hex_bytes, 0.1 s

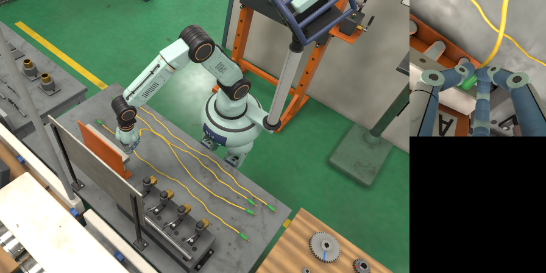R -207 1143 818, 0 100 1, 86 1 -52, 4, tips 0 -13 148, 4 4 144, -2 10 145. Base. Camera 2117, 8 78 62, 100 -10 0

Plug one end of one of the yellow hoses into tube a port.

800800800800800800EB5800800800800800800800800800800800800
